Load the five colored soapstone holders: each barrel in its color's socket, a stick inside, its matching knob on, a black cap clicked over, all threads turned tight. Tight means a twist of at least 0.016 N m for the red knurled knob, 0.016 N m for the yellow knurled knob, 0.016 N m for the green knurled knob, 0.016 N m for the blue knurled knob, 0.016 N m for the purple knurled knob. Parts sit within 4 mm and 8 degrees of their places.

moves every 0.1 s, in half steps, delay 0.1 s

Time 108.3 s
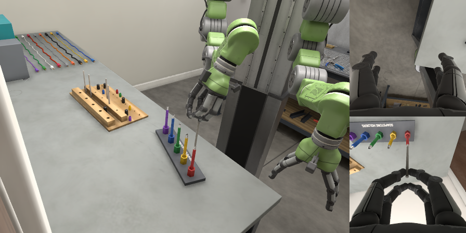C533 R523601409461591484537500407001t519491646i518508646m482505646r482494646e547584486 L594624366500600500424500565126t518574647i518426647m482426647r482574647e613580439

R499536502
R499544502
R501550503
R501552503
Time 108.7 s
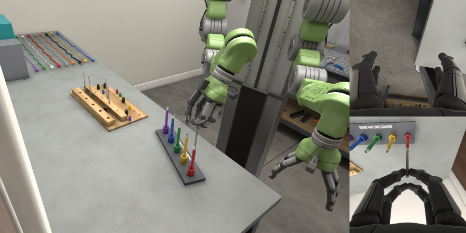C533 R523609409460591485537500407001t519491646i518508646m482505646r482494646e547588487 L594624366500600500424500565126t518574647i518426647m482426647r482574647e613580439

R501550503
R501548503
R501544503
R501538503
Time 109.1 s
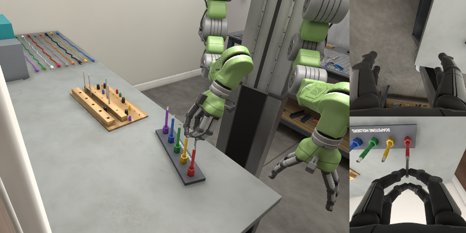C533 R523619409460591485537500407001t519491646i518508646m482505646r482494646e547593490 L594624366500600500424500565126t518574647i518426647m482426647r482574647e613580439

R501526503
R499516504
hold
Rt500511495i500487495
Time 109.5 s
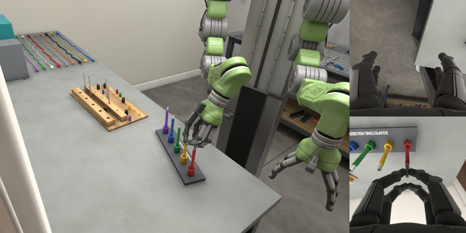C533 R523626409460591485537500407001t519491646i518508646m482505646r482494646e547596492 L594624366500600500424500565126t518574647i518426647m482426647r482574647e613580439

R501498503
hold
Rt500508496i500489495m500490495r500510495
Rt500502499i500496499m500496499r500504499
